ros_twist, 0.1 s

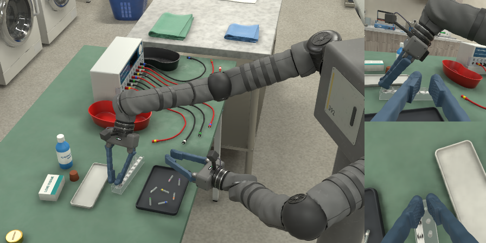R 763 -168 45, 30 40 -87, 80 -60 0, 5. L 584 -123 139, 67 -75 0, -75 -67 0, 13. Camera 819 1003 1130, -19 -78 -60, -97 24 -2

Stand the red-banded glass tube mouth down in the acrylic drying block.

right_twist: {linear: {x: -0.001, y: -0.001, z: -0.004}, angular: {x: 0.00, y: 0.00, z: 0.00}}
right_gripper: {position: 0.006}
left_twist: {linear: {x: 0.000, y: 0.000, z: 0.000}, angular: {x: 0.00, y: 0.00, z: 0.00}}
left_gripper: {position: 0.013}
